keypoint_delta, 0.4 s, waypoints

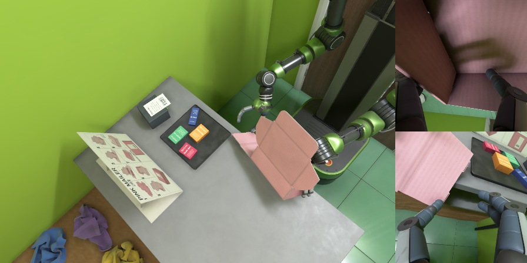R 83 1304 652, -66 52 -54, -74 -38 55, 65, tips 0 -42 145, 12 40 146, -12 40 147. L 274 1235 334, -7 86 -51, -27 48 84, 97, tips 0 57 146, 12 -58 146, -12 -56 147. Base. Camera 1304, -10 90 43, 99 12 0

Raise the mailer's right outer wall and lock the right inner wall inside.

R493506493498491491493484497t500500500i500500500m500500500 L487506512518508494509475479t500507500i500493501m500493500 B500500500
